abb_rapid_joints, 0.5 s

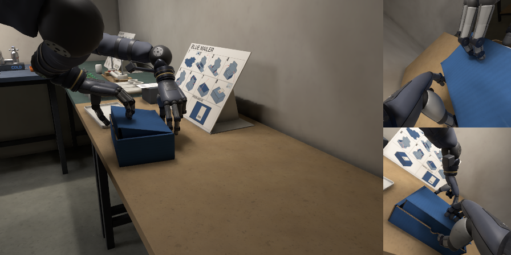R joints 64 24 -113 119 1 -93 112, 432 -39 906, 27 0 -96, 96 0 27, 46, tips 15 17 124, 21 77 125, 4 78 125, -13 78 121, -28 79 109. L joints 54 8 -64 49 84 -60 -63, 584 -23 859, 0 0 -100, -3 100 0, 89, tips 15 5 124, 25 -98 125, 7 -99 125, -10 -40 66, -21 -39 60. Torso joints 801. Base. Camera 343 -860 1170, 33 88 -34, 94 -35 1
T_ROB_R: MoveAbsJ [63.8,24.0,-113.5,119.1,1.1,-93.0,111.5], vmax, fine, tool0;
T_ROB_R: g_MoveTo 45.6;
T_ROB_R: Set_thumb [14.9,17.1,124.0];
T_ROB_R: Set_index [21.0,77.4,125.2];
T_ROB_R: Set_middle [4.0,78.0,124.5];
T_ROB_R: Set_ring [-12.8,77.6,121.3];
T_ROB_R: Set_little [-27.8,78.6,109.2];
T_ROB_L: MoveAbsJ [54.2,7.6,-64.0,49.1,83.9,-60.0,-63.3], vmax, fine, tool0;
T_ROB_L: g_MoveTo 88.9;
T_ROB_L: Set_thumb [14.8,5.3,124.4];
T_ROB_L: Set_index [24.7,-98.4,124.9];
T_ROB_L: Set_middle [6.5,-98.7,125.4];
T_ROB_L: Set_ring [-9.6,-40.5,66.3];
T_ROB_L: Set_little [-21.3,-39.1,59.8];
Set_torso [801.4];
Set_base [0.0,0.0,0.0];

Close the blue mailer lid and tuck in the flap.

T_ROB_R: MoveAbsJ [66.9,26.3,-104.5,114.0,28.2,-81.4,100.0], vmax, fine, tool0;
T_ROB_R: g_MoveTo 47.4;
T_ROB_R: Set_thumb [15.0,16.1,124.0];
T_ROB_R: Set_index [20.9,77.8,125.2];
T_ROB_R: Set_middle [3.9,78.9,125.8];
T_ROB_R: Set_ring [-12.7,78.7,121.1];
T_ROB_R: Set_little [-28.0,79.6,109.1];
T_ROB_L: MoveAbsJ [54.3,7.6,-63.9,48.9,84.1,-60.2,-63.5], vmax, fine, tool0;
T_ROB_L: g_MoveTo 88.3;
T_ROB_L: Set_thumb [14.9,5.2,124.4];
T_ROB_L: Set_index [24.5,-98.4,125.3];
T_ROB_L: Set_middle [6.5,-99.0,125.3];
T_ROB_L: Set_ring [-10.1,-40.5,66.1];
T_ROB_L: Set_little [-21.0,-39.4,60.1];
Set_torso [800.5];
